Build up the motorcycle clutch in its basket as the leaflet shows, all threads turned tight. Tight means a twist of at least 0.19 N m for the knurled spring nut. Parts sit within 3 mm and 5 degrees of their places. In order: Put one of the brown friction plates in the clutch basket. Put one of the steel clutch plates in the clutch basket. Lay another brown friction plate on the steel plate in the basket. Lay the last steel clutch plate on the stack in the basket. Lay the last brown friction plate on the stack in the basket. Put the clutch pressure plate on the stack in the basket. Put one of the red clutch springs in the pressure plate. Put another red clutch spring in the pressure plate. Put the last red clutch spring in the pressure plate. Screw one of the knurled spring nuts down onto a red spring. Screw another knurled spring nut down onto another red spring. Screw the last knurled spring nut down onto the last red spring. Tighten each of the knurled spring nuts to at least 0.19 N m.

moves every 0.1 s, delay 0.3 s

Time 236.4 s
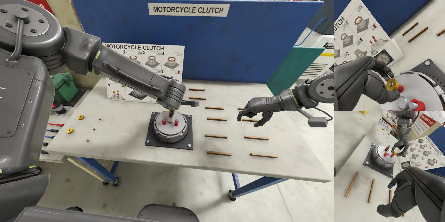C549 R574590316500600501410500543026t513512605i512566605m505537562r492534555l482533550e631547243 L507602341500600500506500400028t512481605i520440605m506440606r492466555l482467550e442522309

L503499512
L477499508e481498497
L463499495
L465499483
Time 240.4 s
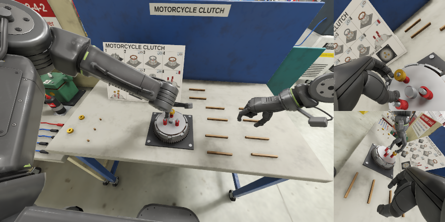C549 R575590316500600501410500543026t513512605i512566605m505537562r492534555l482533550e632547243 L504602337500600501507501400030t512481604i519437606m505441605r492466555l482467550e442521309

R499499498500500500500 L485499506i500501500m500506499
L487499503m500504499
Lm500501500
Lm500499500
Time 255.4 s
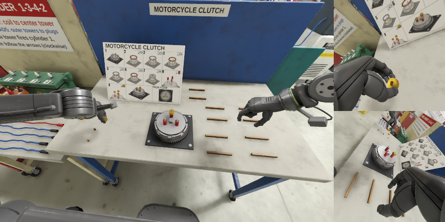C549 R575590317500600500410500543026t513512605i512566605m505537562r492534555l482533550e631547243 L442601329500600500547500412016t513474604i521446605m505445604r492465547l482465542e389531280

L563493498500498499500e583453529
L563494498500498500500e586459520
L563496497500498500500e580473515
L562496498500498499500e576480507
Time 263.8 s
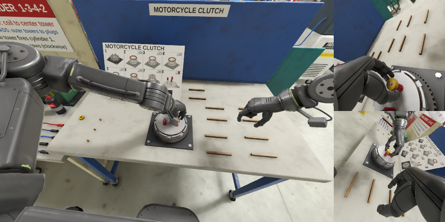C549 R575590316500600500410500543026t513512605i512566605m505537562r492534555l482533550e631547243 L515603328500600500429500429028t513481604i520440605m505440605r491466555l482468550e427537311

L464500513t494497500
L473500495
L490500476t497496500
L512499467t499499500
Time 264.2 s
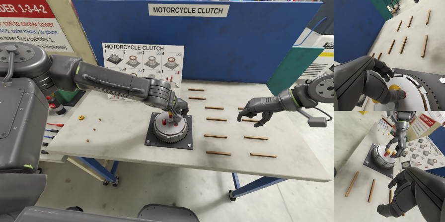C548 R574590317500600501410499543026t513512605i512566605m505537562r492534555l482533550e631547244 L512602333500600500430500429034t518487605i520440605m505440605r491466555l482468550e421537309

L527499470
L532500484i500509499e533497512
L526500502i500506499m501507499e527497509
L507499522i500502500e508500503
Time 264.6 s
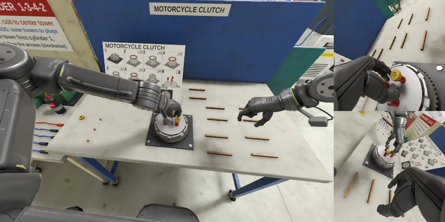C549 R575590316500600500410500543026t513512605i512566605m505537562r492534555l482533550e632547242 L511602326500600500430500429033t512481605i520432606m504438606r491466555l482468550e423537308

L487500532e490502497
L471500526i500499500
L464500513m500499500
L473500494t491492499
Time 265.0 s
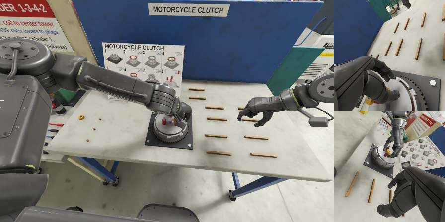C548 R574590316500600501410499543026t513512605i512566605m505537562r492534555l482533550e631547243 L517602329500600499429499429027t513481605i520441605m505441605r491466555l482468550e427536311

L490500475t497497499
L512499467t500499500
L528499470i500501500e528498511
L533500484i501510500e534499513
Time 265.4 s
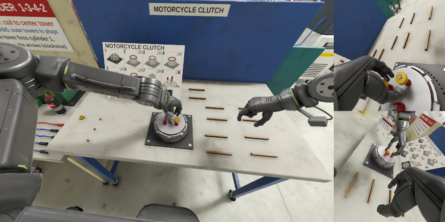C549 R575589316500600500410500543026t513512605i512566605m505537562r492534555l482533550e632547243 L508602331500600500429500429028t512481605i520440605m505440605r491466555l482468550e419537307

L526499502i500507500m501507499e527498509
L506499522i500502500m501504499
L486500532i500499500m501501500
L471500526i500499500
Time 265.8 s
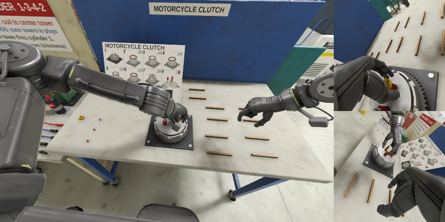C549 R574590316500600500410500543026t513512605i512566605m505537562r492534555l482533550e631547242 L516602324500600500430500429029t512481605i520440605m505439605r491466555l482468550e428536311

L465500513
L474500494t491492499
L491500475501500500500t497497499
L512499467t499499500e512498505
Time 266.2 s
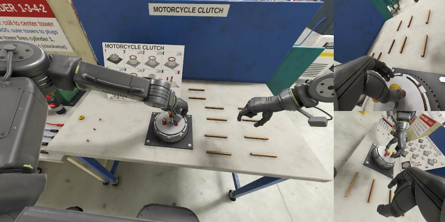C548 R574590317500600501410500543026t513512605i512566605m505537562r492534555l482533550e631547244 L512602333500600499430500429033t517486605i520441605m506440605r491466555l482468550e421537309

L528499470e528496511
L532499484i501509499
L526500502i500506499m501507499
L507499522i500501500
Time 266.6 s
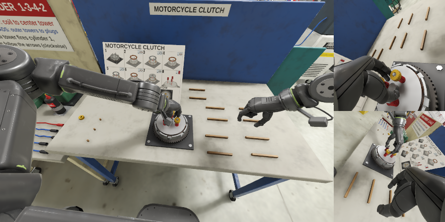C549 R575590316500600500410500543026t513512605i512566605m505537562r492534555l482533550e632547242 L511603326500600501430501428033t512481604i519432606m505437606r491466555l482468550e423537308

L487500532
L471500526
L465500513
L474500494t490492499e477498490
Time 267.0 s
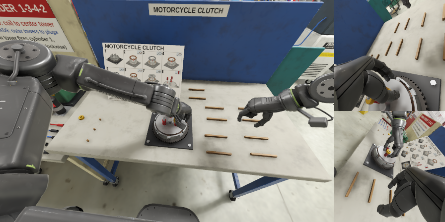C548 R574590316500600501410499543026t513512605i512566605m505537562r492534555l482533550e631547243 L517603329500600500430500429028t513481605i520441605m506441606r491466555l482468550e426537311

L490500475
L512499467t500499500
L525499471
L520500489i501509499
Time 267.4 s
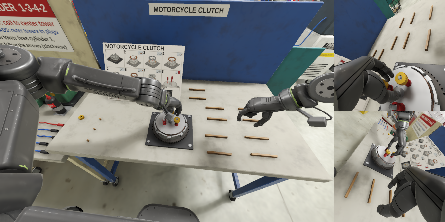C549 R575590316500600500410500543026t513512605i512566605m505537562r492534555l482533550e632547243 L508603331500600500430500429028t512481605i520440606m506441606r491466555l482468550e419537307

L505500508i500507499m501507498
L495499515i500502500m500506498
Li500499500
Li500499500m499500500
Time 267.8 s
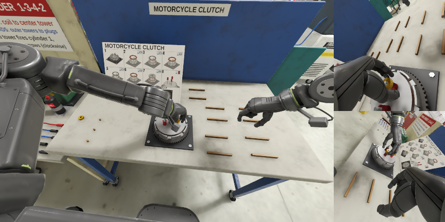C549 R574590316500600500410499543026t513512605i512566605m505537562r492534555l482533550e631547242 L514603325500600501430500429029t512481605i520440606m506438606r491466555l482468550e424537309

hold
hold
L513500494m500499500e514498505
L521500492e524499508
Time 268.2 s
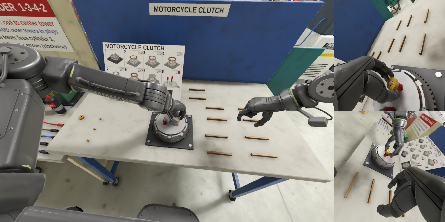C549 R575590316500600500410500543026t513512605i512566605m505537562r492534555l482533550e631547243 L513603328500600500430500429027t512481605i520441605m505441605r491466555l482468550e423538309

L512500505e514498504
L492500521
L473499522
L464499513
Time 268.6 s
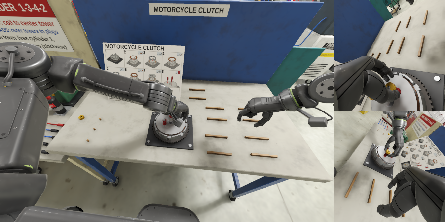C549 R575590316500600500410500543026t513512605i512566605m505537562r492534555l482533550e631547243 L518603327500600500429500429027t512481605i520441605m505440605r491466555l482468550e429537311

L472500495t489493499
L489500476t495496499
L512499467t499499499
L528499470e528497511
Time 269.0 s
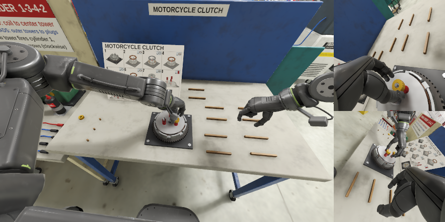C548 R574589317500600500410500543026t513512605i512566605m505537562r492534555l482533550e631547244 L509602333500600500430500429030t514483605i520441605m505440605r491466555l482468550e419537308

L533500484i501509499
L526500502i500506499m501507499
L506499522i500501500
L486500532
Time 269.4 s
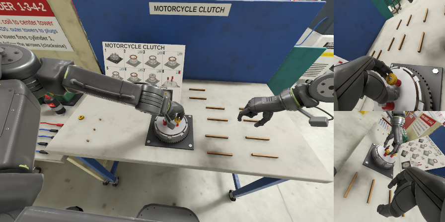C549 R575590316500600500410500543026t513512605i512566605m505537562r492534555l482533550e631547242 L514603324500600500430500429031t512481604i520438606m504435606r491466555l482468550e426537310

L471500526
L465500513m500499500
L474500494t490493500e477498490
L490500476
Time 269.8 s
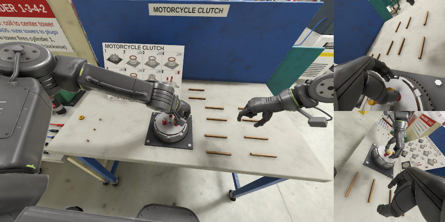C548 R574590317500600500410500543026t513512605i512566605m505537562r492534555l482533550e631547243 L515603331500600500429500429031t522485604i520441605m505441605r491466555l482468550e424538310

L512499467
L528499470t501500500
L532499484t501500500i501509499
L526499502i500506499m501507499
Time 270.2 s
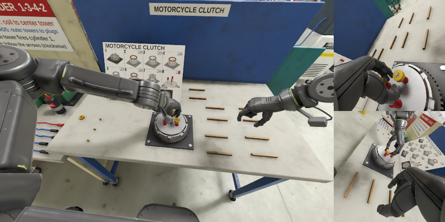C549 R575590316500600500410500543026t513512605i512566605m505537562r492534555l482533550e632547242 L509603329500600501430501429030t512481605i519436606m505440605r491466555l482468550e420537308

L506499522i500501500e507498502
L487500532
L471500526
L465500513t495498500
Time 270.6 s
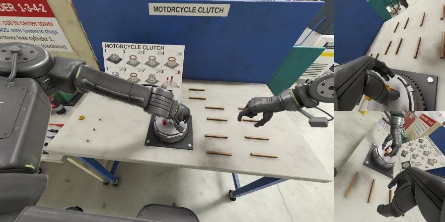C548 R574590316500600501410499543026t513512605i512566605m505537562r492534555l482533550e631547243 L518603326500600500430500429028t513481605i520441605m505440605r491466555l482468550e428538312

L473500494t492493499
L490500476t496496499
L512499467t499499500
L526499471e526496510
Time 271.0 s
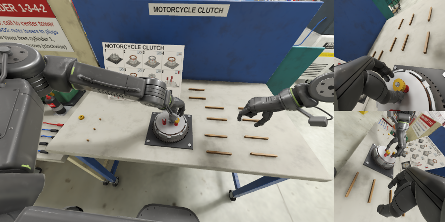C548 R574589317500600500410500543026t513512605i512566605m505537562r492534555l482533550e631547243 L509603333500600500430500429029t514483605i520441605m505441605r491466555l482468550e419538308

L520500488i501509499e521497508
L506500507i500507499
L496499514i500502500m501506499
Li500499500m501503499
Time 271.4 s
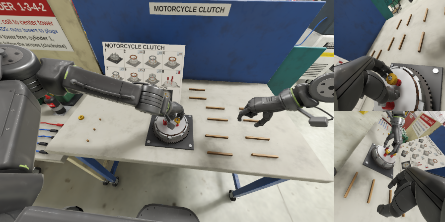C549 R575590316500600500410500543026t513512605i512566605m505537562r492534555l482533550e631547242 L513603324500600500430500429032t513481605i520438606m504434607r491466555l482468550e425537309

L497500503i500499500m500501500
Lm500499500
hold
Lt500496500i500503500m500503500
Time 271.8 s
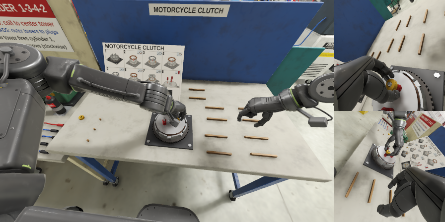C549 R575590316500600500410500543026t513512605i512566605m505537562r492534555l482533550e631547243 L513603328500600500430500429027t513481605i520441605m506442605r491466555l482468550e424538310

Lt500494500i500505500m500505500
L499499500500501500500t500494500
L499500500500503500500t500494500i500505500
L499500500500507500500t500498499m500501499
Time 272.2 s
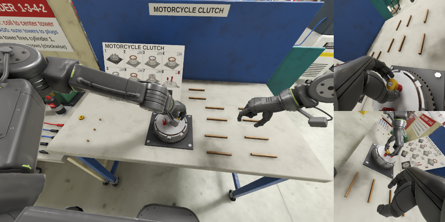C549 R575590316500600500410500543026t513512605i512566605m505537562r492534555l482533550e631547243 L513603328500600500430500429024t513479605i520442605m505442605r491466555l482468550e423538310

L498500499500522500500t501487496i499504499m500505498r500500499
L498500499499539501500t502477491i499509497m499510496r500500497l500500498
L498500499500550500500t501475491i498510496m499511496l501500498
L500499501500553499500t500474489i498514495m500514494e495521502
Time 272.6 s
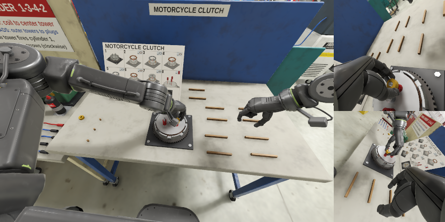C549 R575590316500600500410500543026t513512605i512566605m505537562r492534555l482533550e631547243 L513603328500600500425500434019t513477605i520446606m505444605r491466555l482468550e422537309

L500499501500555498500t498474489r500500498l501499498
L500499500499559499500t495474489r500500498
L500499498499555498500t493475489m500511495r500500498l500500498
L500498498499537498500t490477490i498513495m500510496r500500498l500500498
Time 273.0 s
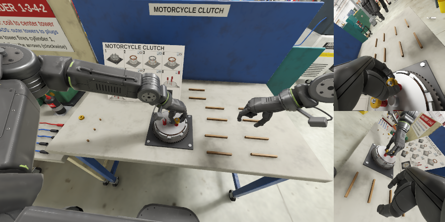C548 R575590316500600500410500543026t513512605i512566605m505537562r492534555l482533550e631547243 L513603329498600500401498487014t519473604i519446605m505447604r491466552l483468548e421543310

Lt489478490m500509496r500500498
Lt487480491i499512496m500508497r500499498l500499498
Lt486480491i499511496r500499498
Lm500507497
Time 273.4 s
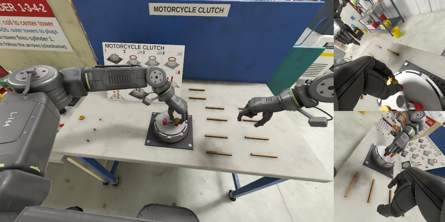C549 R575590316500600500410500543026t513512605i512566605m505537562r492534555l482533550e631547242 L513603328500600500410500543013t521473604i519446605m505447604r492466550l482467545e426551312

Lt495488496i499506498m500505498
L500499498t502497500i500501500m500501500r500500501
Lt505499500i500499500m500499500l500500501
Lt504500500m500498500
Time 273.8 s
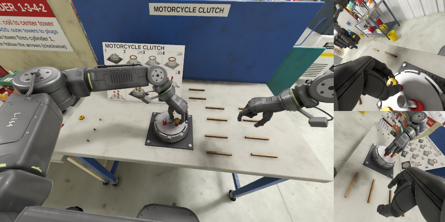C549 R575590316500600500410500543026t513512605i512566605m505537562r492534555l482533550e631547242 L513603329500600500410500545015t515475604i520446605m505447605r492465548l482466544e426552312

Lt502500499i500498500m500497500
Lt502500499i500497500m500497500
Lt498507499i500493500m500493500r500500501l500500501
Lt495510500i500492500m501492500r500500503l500501503
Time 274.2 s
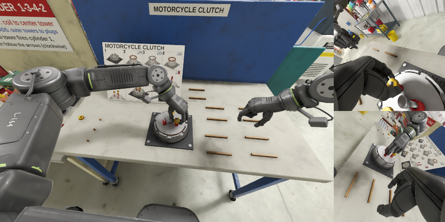C549 R575590316500600500410500543026t513512605i512566605m505537562r492534555l482533550e631547243 L513603328500600500411500545019t520477605i520445605m504446605r492465549l482466544e426552312

Lt493508500i500494500r500500503
Lr500500503l501501503
Lt497501500l501500503
Lt498500500r500500502l500500501
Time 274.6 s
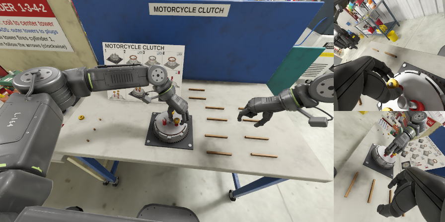C549 R575590316500600500410500543026t513512605i512566605m505537562r492534555l482533550e631547243 L513603328500600500411500545033t518484604i520437605m505438605r492465551l482467546e426552312

L499499499500493500500l500500501
L499499499500476500500l500500501
L498500499501461500500r500501501e482479492
L498500499501452500500
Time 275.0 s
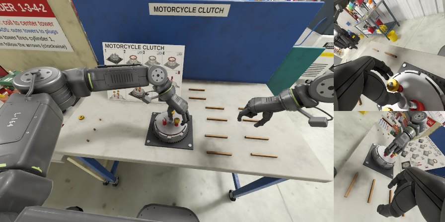C549 R575590316500600500410500543026t513512605i512566605m505537562r492534555l482533550e631547243 L513603328500600500411500545037t513486604i520436605m505436605r492465554l482467549e426551312

L499499498500449499500
L500498498500449499500r500500501
L499492498500455499500
L495478500500470499500
